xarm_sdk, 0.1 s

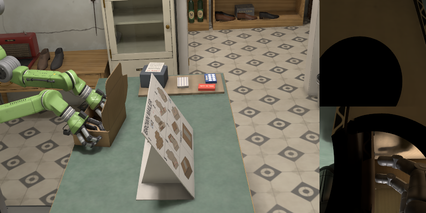R 552 -108 26, 73 -14 -67, 17 98 -2, 12, tips 18 -12 128, 18 15 127, -18 10 128, -18 -12 128. L 580 114 18, 73 1 -68, 1 100 3, 7, tips 19 14 131, 18 -10 128, -18 -11 129, -18 12 130. Base. Camera 928 -1496 949, -8 87 -49, 100 6 -6
right.set_servo_cartesian([552.4, -108.3, 26.3, -178.6, 47.6, 171.1])
right.set_gripper_position(79)
right.move_thumb(18.1, -12.2, 128.4)
right.move_index(18.4, 15.4, 127.2)
right.move_middle(-18.4, 10.0, 127.6)
right.move_ring(-18.4, -11.6, 128.3)
left.set_servo_cartesian([579.8, 113.9, 18.2, 177.4, 47.2, 177.6])
left.set_gripper_position(50)
left.move_thumb(18.8, 13.5, 130.9)
left.move_index(18.4, -9.9, 128.4)
left.move_middle(-18.4, -11.2, 129.4)
left.move_ring(-18.4, 12.4, 130.2)
base.move(0.0, 0.0, 0.0)

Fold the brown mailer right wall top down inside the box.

right.set_servo_cartesian([550.8, -109.7, 4.9, -177.9, 48.1, 171.5])
right.set_gripper_position(0)
right.move_thumb(18.1, -7.6, 125.6)
right.move_index(18.4, 8.8, 124.0)
right.move_middle(-18.4, 0.5, 122.6)
right.move_ring(-18.4, -0.1, 122.2)
left.set_servo_cartesian([578.7, 114.2, 12.0, 178.2, 48.2, 178.4])
left.set_gripper_position(22)
left.move_thumb(18.7, 9.9, 129.4)
left.move_index(18.4, -9.3, 128.9)
left.move_middle(-18.4, -7.8, 128.0)
left.move_ring(-18.4, 11.6, 129.8)
base.move(-0.1, -0.2, 0.0)
